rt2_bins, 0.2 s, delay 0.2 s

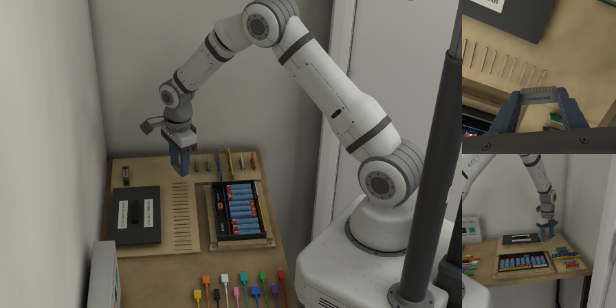R 640 15 60, 1 0 -100, 94 -34 1, 45. Base. Camera -361 1096 1102, 50 -65 -56, -79 -61 0

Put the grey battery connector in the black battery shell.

0 98 125 126 129 128 98 174 128 128 128
